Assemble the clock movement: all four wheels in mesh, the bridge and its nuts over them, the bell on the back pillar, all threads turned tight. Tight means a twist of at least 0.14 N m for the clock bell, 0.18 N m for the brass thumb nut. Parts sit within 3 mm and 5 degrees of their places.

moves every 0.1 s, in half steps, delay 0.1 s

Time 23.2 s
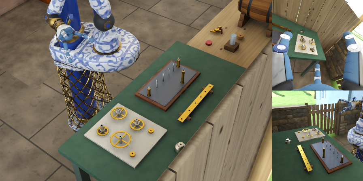C544 R425743574557512419418499443142t500418647i571541647m429541647e435669631

hold
Rt500506500i495497500m505497500
R500498500t500512500i490494500m510494500
Rt500511500i490494500m510494500
Rt500509499i491495499m509495499
Rt500506500i491495500m509495500
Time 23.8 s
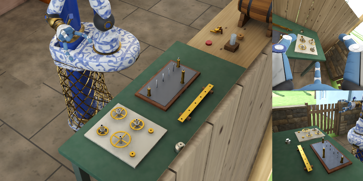C544 R425743574557512419418499443120t500431647i559534647m441534647e435669631

Rt500505500i490495500m510495500
Rt500506500i490494500m510494500
Rt500507500i490494500m510494500
Rt500508500i490494500m510494500 B499498497
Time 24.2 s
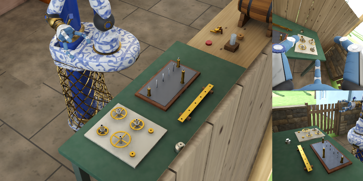C544 R425743574557512419418499443097t500439647i547527647m453527647e435669631

Rt500508500i490494500m510494500 B497491488
Rt500508500i490494500m510494500 B494481476
R498500496t500508500i490494500m510494500 B491473466
Rt500508500i489494500m511494500 B489467457
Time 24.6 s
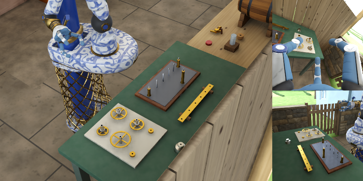C544 R415743569551512415415499448072t500449647i535520647m465520647e429669626

Rt500511500i489494500m511494500 B488464453
Rt500512500i489494500m511494500 B487464453
Rt500512500i495497500m505497500 B488466456
Rt500512500i495497500m505497500 B490471463
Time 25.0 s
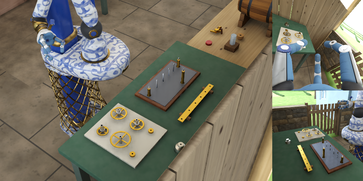C544 R396743562541512409409499459047t500461647i524514647m476514647e419669618

Rt500513500 B493479473
Rt500503499i494496498m506496498 B496489485
Rt500512495i482489491m518489491
Rt500504500i499500500m501500500
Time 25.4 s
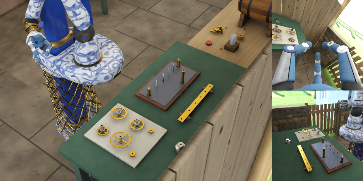C544 R385743559534512407406499465024t500475645i515509644m485509644e410669612

Rt500508498i493496497m507496497
Rt500496502i509505504m491505504
Rt500498502
hold
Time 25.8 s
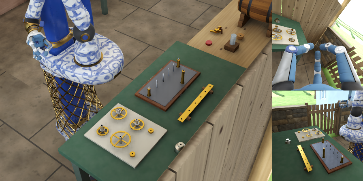C544 R385743559534512407406499465025t500477646i517510646m483510646e410669612

Ri503502501m497502501
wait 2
R501500498
R506506496504494500500
R516516489510484502500
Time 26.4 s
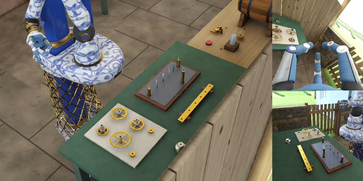C544 R386743559535512407406499465030t500477647i520511646m480511646e410669612

R526528481516474503500
R536540477522466505500
R545550476526456509500
R550558476531448514500e487506460
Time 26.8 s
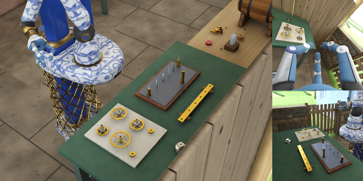C544 R393751555553526419416502446030t500477647i520511646m480511646e407669608

R552566475535440520500e489508450
R552572475535434526500e495510446
R548574475533430534500e502512440
R541572470527428542500e513510436
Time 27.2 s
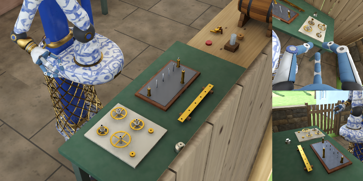C544 R405767551576552461449509414030t500477647i520511646m480511646e405672595

R536570461519426547500e522512435
R534566447513426551500e531514433
R537558431504426552500e543514436
R547548418494428550500e552514440
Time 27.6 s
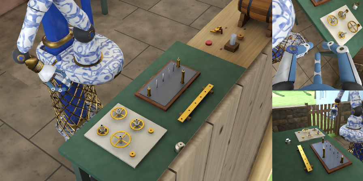C544 R412783543559580510499513401030t500477647i520511646m480511647e411675580

R558540405485430546500e560516447
R573532401478436541500e565514456
R588524403474440535500
R596514409473446527500
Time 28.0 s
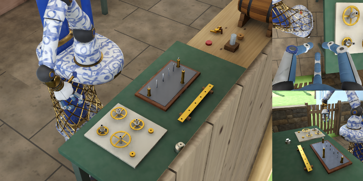C544 R423791525525594521541510409030t500477647i520511647m480511647e421678571

R599508423472452520500
R596504439475458513500
R585502454479468508500
R564500469484478506500
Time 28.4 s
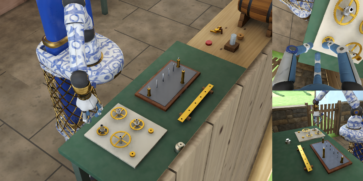C544 R446794506502600506573502432030t500477647i520511647m480511647e436681566

R540498483490486502500
R518498493
R503500499
hold
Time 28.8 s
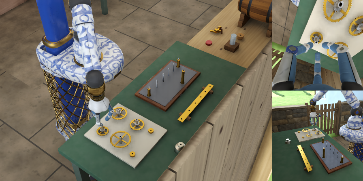C544 R454794502500600500579500439030t500477647i520511647m480511647e439682566

hold
R497508503t500502499i499500500m501500500
R494518504
R494532504t500509496i490494495m510494495
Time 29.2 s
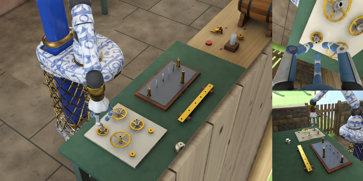C544 R453795503500600500579500439029t500478647i519512646m481512647e439682565

R495542502t500502500i499499500m501499500
R497538501t500502499i496497498m504497498
R499528502t500512494i484491491m516491491
R499516502t500499501i501501501m499501501
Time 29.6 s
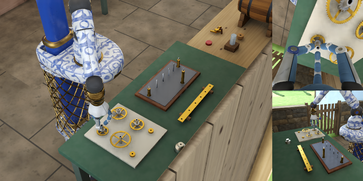C544 R452802503500600500579500439019t500482645i515509645m485509645e439685562

R500508500t500506498i492496496m508496496
Rt500512494i485491490m515491490
Rt500512493i485491490m515491490
Rt500510495i487493493m513493493
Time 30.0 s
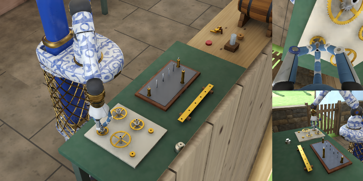C544 R453805503500600500579500438007t500487643i510505642m490505642e439686561

Rt500508497i489495495m511495495
Rt500507498i491495496m509495496
Rt500506497i491495495m509495495
Rt500506497i491496495
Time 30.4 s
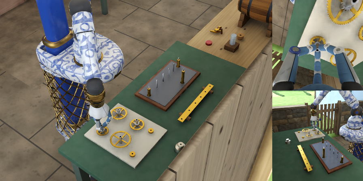C544 R452804503500600500579500438008t500487644i510506643m490506643e439686561

Ri492496495m508496495
Rt500505497i492496496m508496496
hold
Ri493496496
R500498500t500505498
R500488500
R502476501i493497496m507497496
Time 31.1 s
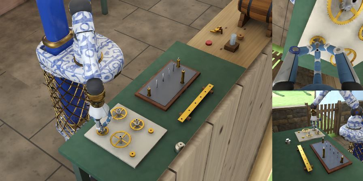C544 R453804503500600500579500438008t500487644i510506643m490506643e439686561

R513460506494500499500
R528450512488500497500
R557456525483500495500
R581470535478500490500
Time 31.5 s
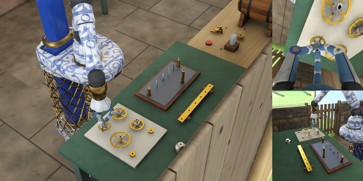C544 R459795506502600492579493439008t500487644i510506643m490506643e440679570

R593480542473500486500
R591486546472498484500
R590488550474498480500
R588488553475498476500
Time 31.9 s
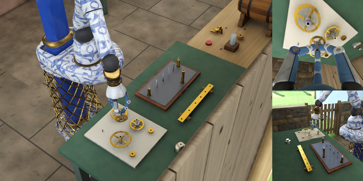C544 R479791515514595472577472443008t500487644i510506643m490506643e444673583

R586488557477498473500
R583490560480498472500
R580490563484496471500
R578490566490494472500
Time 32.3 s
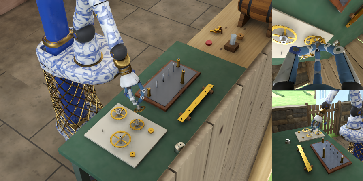C544 R498789528533585459570448450008t500487644i510506643m490506643e446671592

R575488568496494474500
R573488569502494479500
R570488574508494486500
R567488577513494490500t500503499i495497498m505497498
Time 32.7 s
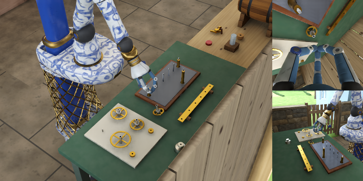C544 R514786543547579461563439452000t500491643i507504641m493504641e447670597

R563490575518494499500t500494504i507504505m493504505
R538492547514496502500t500497504i504503505m496503505
R514496517t500499503i502502504m498502504
Rt500503501i499499502m501499502
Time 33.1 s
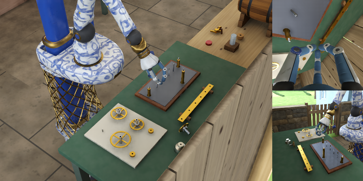C544 R523784554549582469564443448009t500488646i511506646m489506646e449670600

R500500500t500505500i497498500m503498500
Rt500505500i496497500m504497500
Rt500505500i495497500m505497500
Rt500504500
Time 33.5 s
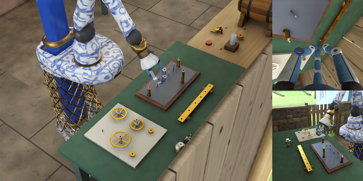C544 R523784554549582469564443448001t500492647i508505647m492505647e449670600

Rt500504498i495497497m505497497
Rt500506497i494496496m506496496
Rt500506497i494496496m506496496
hold
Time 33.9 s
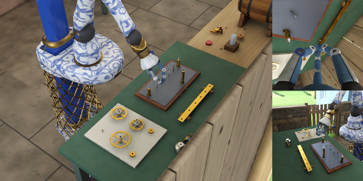C544 R523784554549582469564443448000t500493647i507504647m493504647e449670600

hold
hold
hold
hold
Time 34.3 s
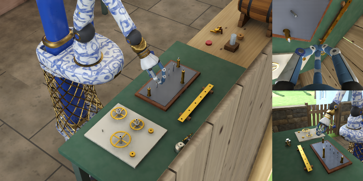C544 R523784554549582469564443448000t500493647i507504647m493504647e449670600

hold
Ri494497497m506497497
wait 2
R500498500t500505498i495497497m505497497
Rt500499499i499499498m501499498
R500498500t500487500i510506500m490506500
Rt500482499i518511500m482510500
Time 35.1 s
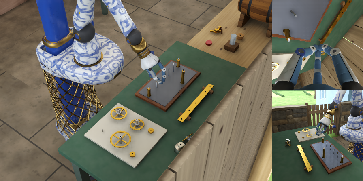C544 R523784554549582469564443448001t500492647i507505647m493505647e448670600

Rt500479499i519511500m481511500
Rt500486500m487507500
Rt500493500i506502500m494503500
hold
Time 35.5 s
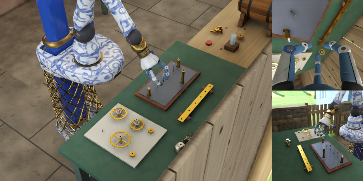C544 R523784554549582469564443448043t500470647i526515646m474515647e448670600

B505498500
B513495500
B522491500
B530488500
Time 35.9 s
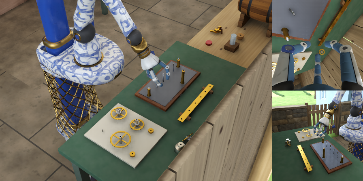C544 R525784551549582469564443449045t500469646i527515647m474516647e451670595

B536485500
B540484500
B542483500
B542483500
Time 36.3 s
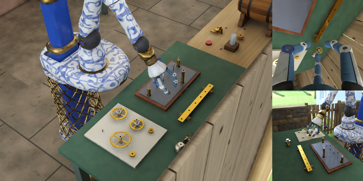C544 R534784535549582469564443448045t500469646i527515647m474516647e460670579

B541483500
B537485500
B532487500
B525490500
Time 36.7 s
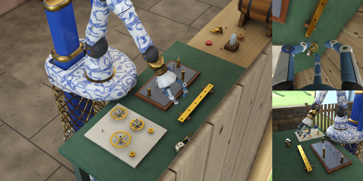C544 R542784521549582469564443448045t500469646i527515647m474516647e467670567

B517493500
B508496500
hold
hold
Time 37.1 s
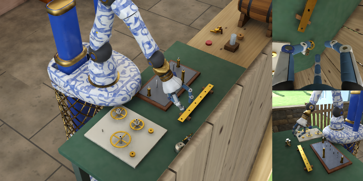C544 R546784513549582469564443448045t500469646i527515647m474516647e471670559

hold
hold
hold
R502502494503500503500t500501500i499500500m501499500
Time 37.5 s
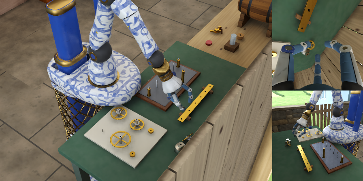C544 R546784514549582469564443448045t500469646i527515647m474516647e471670560

R504504486507502509500t500505500i495498500m504497500
R508506477513504516500
R511508470519504521500t500501500i497499499m503499499
R514510462522504525500t500505498i493496497m507496497
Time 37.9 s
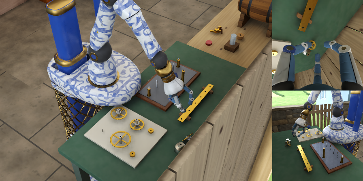C544 R547785510541588475567452444037t500474646i523513647m477513647e477672558

R514510458523504527500t500502499i498498499m503499499
R513510460522504529500t500505499i494496498m506496498
R513512460522504529500t500507498i491495497m509495497
R513512460523504527500t500498502i503502502m497502502
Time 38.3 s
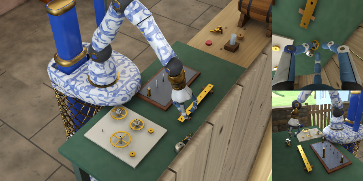C544 R549787503523596488573474436029t500477645i519511645m481511645e486677553

R513512460521504527500t500496502
R513512460521506527500t500495502
R513512460523506527500
R514514458523504527500
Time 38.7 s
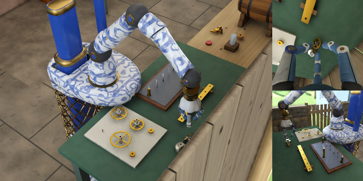C544 R552790494499600506572504431033t500475647i521512647m479512647e502692539

R513516460523504527500
R512520466521504527500
R510526472520504524500
R506528481514502517500
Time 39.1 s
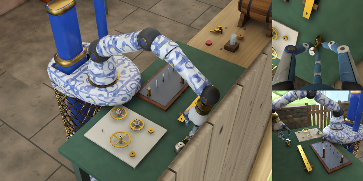C544 R554794487479595523567531432034t500475647i522513647m479513647e512716526

R503526488509502510500
R500518496
R501512498
hold
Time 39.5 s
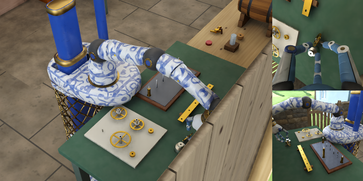C544 R554799484473592528563539433034t500475647i522513647m479513647e514725522

hold
R500500500
hold
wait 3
R497506503
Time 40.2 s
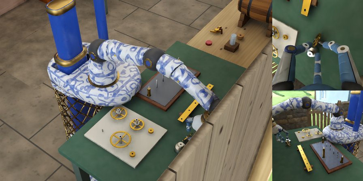C544 R555799484473592528564539433034t500475647i522513647m479513647e514725522

R495514507500502500500
R494522508500504500500
R492526509500504500500
R492524508
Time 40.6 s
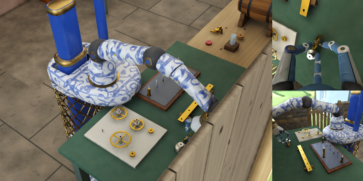C544 R554803486474592529562539432034t500475647i522513647m479513647e514724523

R495518507
R496512505
R497506503
hold
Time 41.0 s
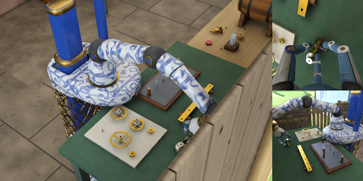C544 R552807487474592529562539432034t500475647i522513647m479513647e514723523

hold
R500498500t500503500i497498500m503498500
R500496500t500505500i495497500m505497500
Rt500505500
Rt500505500i495497500m505497500
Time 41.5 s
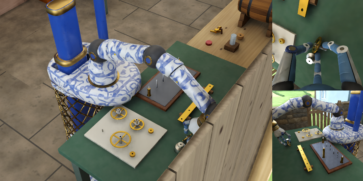C544 R552807487474592529562539432029t500477647i520511647m481511647e514723523

Rt500505500i495497500m505497500
Rt500505500i495497500m505497500
Rt500505500i495497500m505497500
Rt500505500i495497500m505497500
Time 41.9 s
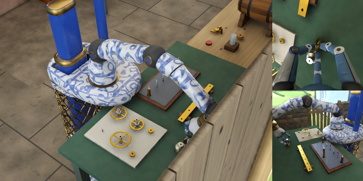C544 R552807487474592529562539432016t500484647i514508647m486508647e514723523

Rt500505500i495497500m505497500
Rt500505500i495497500m505497500
Rt500501499i494497499m506496499
Rt500504498i496497497m504497497
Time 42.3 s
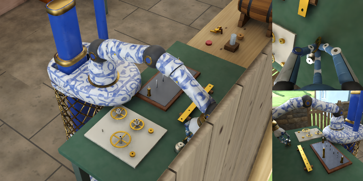C544 R552807487474592529562539432004t500489648i508505648m492505648e514723523

Rt500509495i491494493m509494493
Rt500514493i486491490m515491489
Rt500512495i498498499m501499499
Rt500514492
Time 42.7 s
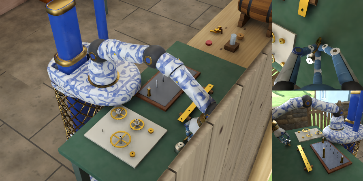C544 R552807487474592529562539432000t500490646i506504646m494505646e514723523

Ri498497498
Ri497493497m502494498
Ri497491496m504490496
Ri495490495
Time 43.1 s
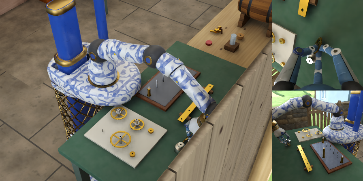C544 R552807487474592529562539432002t500493645i507507647m493508647e514723523

Rt500511493
Ri496491496
hold
hold
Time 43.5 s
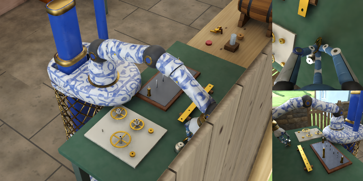C544 R552807487474592529562539432001t500492645i506506646m493506647e514723523

R500494500
R500488500498500499500
R501484503492500492500
R500486504485500485500
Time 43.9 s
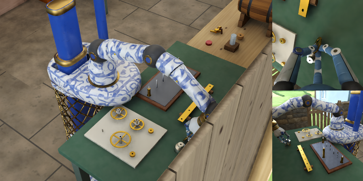C544 R552805487475593528562538431001t500492645i506506646m493506647e513719525

R500486504480498480500
R501486507476498479500
R503488508475498478500
R502488510475498476500
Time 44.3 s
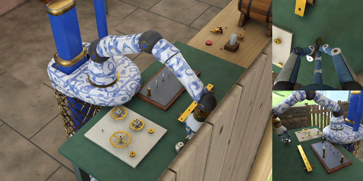C544 R553803488489599513567517428001t500492645i506506646m493506647e509703533

R502492510477498477500
R504494511477498477500
R506496511475500476500
R505498513475500476500
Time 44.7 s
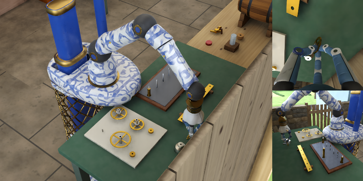C544 R554802489504600497569495428001t500492645i506506646m493506647e504694539

R503498512475498476500
R504500511475498478500
R506502511475498476500
R507504509477498477500
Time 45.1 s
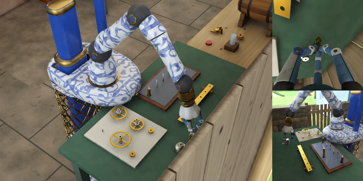C544 R556802491524594477566467432001t500492645i506506646m493506647e498685547

R505506509477498477500
R503508508475498476500
R501508507475498476500
R501510507475500476500
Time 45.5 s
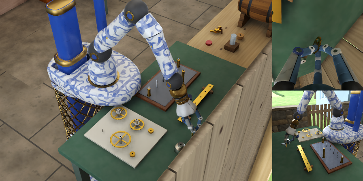C544 R557803493540583462559444441001t500492645i506506646m493506647e496684547

R502512505475500476500
R502510505475498476500
R500510504480498480500
R499510502485498485500
